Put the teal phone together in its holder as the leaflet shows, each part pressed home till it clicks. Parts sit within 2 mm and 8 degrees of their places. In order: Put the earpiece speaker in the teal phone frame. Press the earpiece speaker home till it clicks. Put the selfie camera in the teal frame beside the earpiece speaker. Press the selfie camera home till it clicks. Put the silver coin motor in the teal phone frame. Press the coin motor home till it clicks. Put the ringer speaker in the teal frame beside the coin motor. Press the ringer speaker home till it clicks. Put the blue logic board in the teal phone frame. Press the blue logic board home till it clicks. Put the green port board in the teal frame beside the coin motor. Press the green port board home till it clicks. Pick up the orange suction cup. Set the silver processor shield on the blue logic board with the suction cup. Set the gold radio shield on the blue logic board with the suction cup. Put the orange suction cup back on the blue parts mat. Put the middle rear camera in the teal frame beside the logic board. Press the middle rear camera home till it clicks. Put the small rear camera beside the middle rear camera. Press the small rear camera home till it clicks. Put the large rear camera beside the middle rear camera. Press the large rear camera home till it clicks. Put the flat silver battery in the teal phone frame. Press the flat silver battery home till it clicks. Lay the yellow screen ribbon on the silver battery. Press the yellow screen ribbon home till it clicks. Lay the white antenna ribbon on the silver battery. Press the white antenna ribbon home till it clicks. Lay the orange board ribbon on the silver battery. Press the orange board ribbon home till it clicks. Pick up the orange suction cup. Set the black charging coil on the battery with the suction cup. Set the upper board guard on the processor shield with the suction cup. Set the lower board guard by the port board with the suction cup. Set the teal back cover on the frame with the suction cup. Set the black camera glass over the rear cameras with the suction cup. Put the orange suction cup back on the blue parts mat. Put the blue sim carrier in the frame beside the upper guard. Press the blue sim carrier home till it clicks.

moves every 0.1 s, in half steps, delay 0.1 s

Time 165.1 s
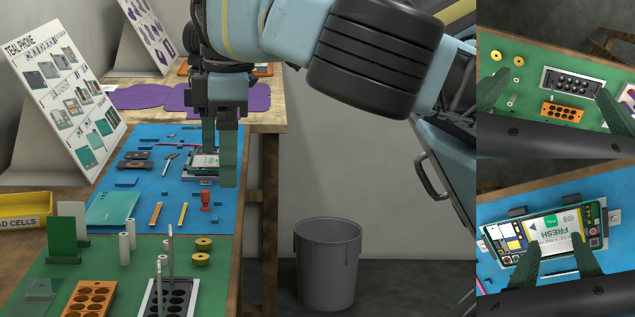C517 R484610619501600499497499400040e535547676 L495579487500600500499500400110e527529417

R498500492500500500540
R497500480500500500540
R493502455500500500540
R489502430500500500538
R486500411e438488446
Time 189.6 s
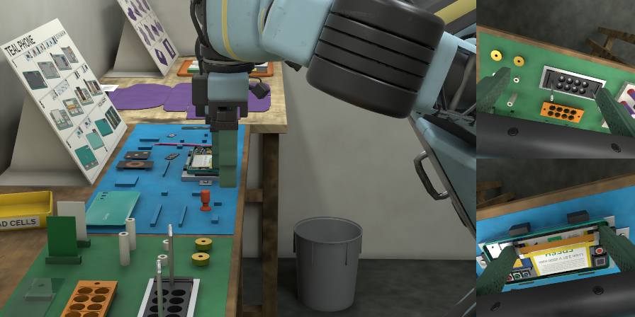C517 R489616619499600500498500400107e537548678 L495579487500600500499500400110e527529417

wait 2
R500498500
hold
R501500498499502497500
R501500498499502497481
R500500500
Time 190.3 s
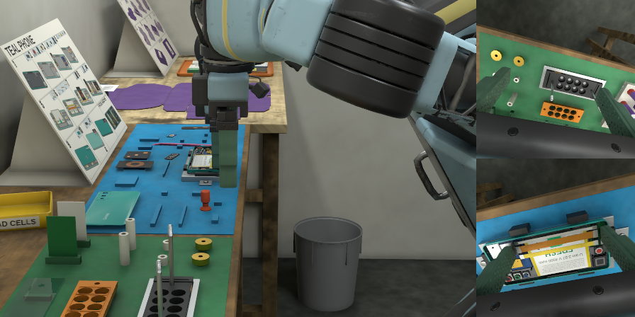C517 R489615619500600500497500400110e537548678 L495579487500600500499500400110e527529417

hold
hold
hold
R500506500
R500510500
R500508500500502500500
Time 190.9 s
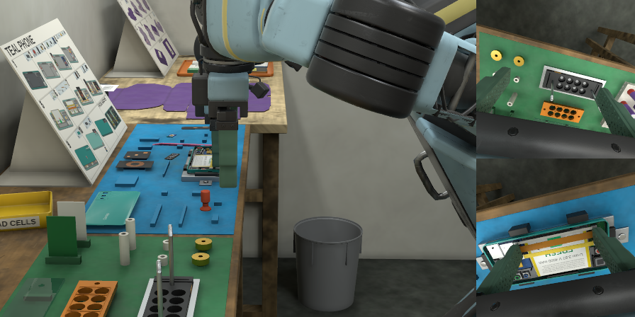C517 R489616619500600499497499400091e537549678 L495579487500600500499500400110e527529417

hold
R499512502
R499518502
R499526502
R499532502
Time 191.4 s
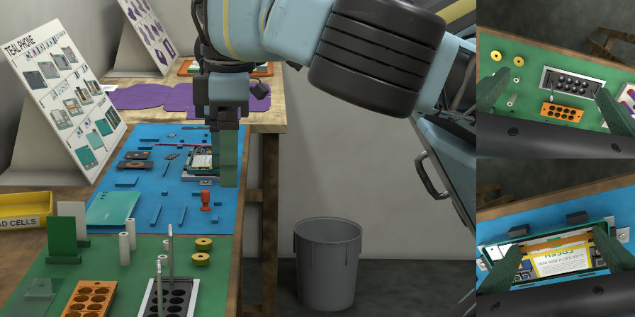C517 R489616619500600499496499400091e537549678 L496579487500600500499500400110e527529417

R499532502499502497500
R499530502
R500516500
R500500500e500492500
R500488500500500500500
